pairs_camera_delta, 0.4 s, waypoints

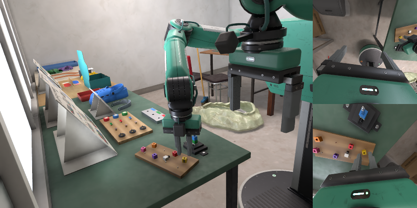R 90 151 689, 12 93 35, 94 1 -34, 22. L 193 17 408, 12 93 35, -40 -28 87, 110. Camera 443, -11 -93 -35

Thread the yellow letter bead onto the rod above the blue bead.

R: position x=+0 y=+21 z=+8 rotation rx=-0.2 ry=+0.1 rz=+0.1 | L: position x=+0 y=+0 z=+0 rotation rx=-0.1 ry=+0.0 rz=+0.0
